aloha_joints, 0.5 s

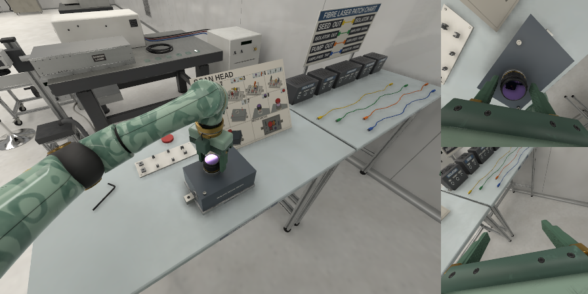R joints 77 106 -84 119 58 -46 -110, 431 -566 187, 72 -26 -65, -34 -94 0, 110. L joints 74 14 -66 83 114 -131 -100, 508 55 118, 0 -1 -100, -48 -88 1, 65. Torso joints 351. Base. Camera 144 5 532, 72 5 -69, 7 -100 0
[1.293, 0.249, -1.146, 1.457, 1.990, -2.289, -1.737, 0.59, 1.342, 1.856, -1.475, 2.085, 1.019, -0.799, -1.928, 1.00, 0.351, 0.000, 0.000, 0.000]

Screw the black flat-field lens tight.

[1.413, 0.293, -1.325, 1.459, 2.014, -2.081, -0.672, 0.59, 1.342, 1.856, -1.475, 2.085, 1.019, -0.799, -1.929, 1.00, 0.351, 0.000, 0.000, 0.000]
